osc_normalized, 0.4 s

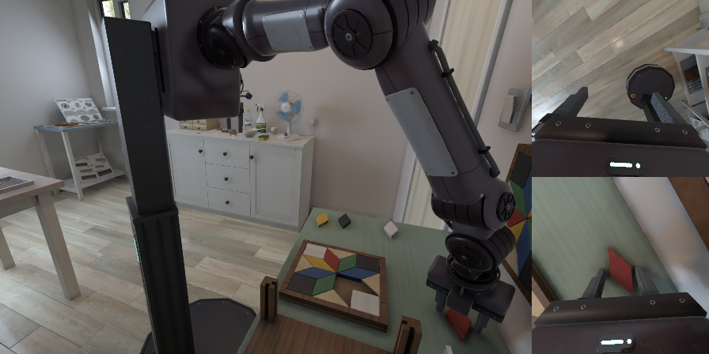R 323 -627 22, 34 5 -94, 14 -99 0, 51. L 339 365 244, 0 0 -100, 0 -100 0, 110. Base. Camera -201 -740 442, 51 79 -34, 84 -54 1

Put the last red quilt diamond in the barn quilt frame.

[0.002, -0.002, -0.001, 0.002, 0.002, 0.002, 0.40, 0.000, 0.000, 0.000, 0.000, 0.000, 0.000, -1.00, 0.000, 0.000, 0.000]
